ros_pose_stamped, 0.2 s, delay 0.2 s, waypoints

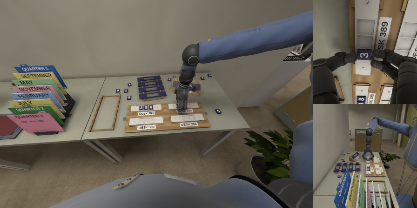R 609 -159 31, -1 0 -100, -100 -8 1, 33, tips 0 -30 159, 15 26 160, -15 25 161. Base. Head 1 50. Camera 133 -4 606, 64 1 -76, 1 -100 0
pose: {position: {x: 0.6086, y: -0.1589, z: 0.0306}, orientation: {x: 0.736, y: -0.677, z: -0.004, w: 0.002}}
gripper: {position: 0.0330}
thumb: {thumb_x: 0.0000, thumb_y: -0.0300, thumb_z: 0.1592}
index: {index_x: 0.0152, index_y: 0.0256, index_z: 0.1603}
middle: {middle_x: -0.0152, middle_y: 0.0255, middle_z: 0.1606}
base: {forward: 0.0000, left: 0.0000, turn_left: 0.000}
head: {pan: 0.011, tilt: 0.866}

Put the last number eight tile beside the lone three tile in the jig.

pose: {position: {x: 0.6305, y: -0.1760, z: 0.0771}, orientation: {x: 0.738, y: -0.675, z: -0.002, w: 0.000}}
gripper: {position: 0.0475}
thumb: {thumb_x: 0.0000, thumb_y: -0.0363, thumb_z: 0.1592}
index: {index_x: 0.0152, index_y: 0.0339, index_z: 0.1603}
middle: {middle_x: -0.0152, middle_y: 0.0348, middle_z: 0.1606}
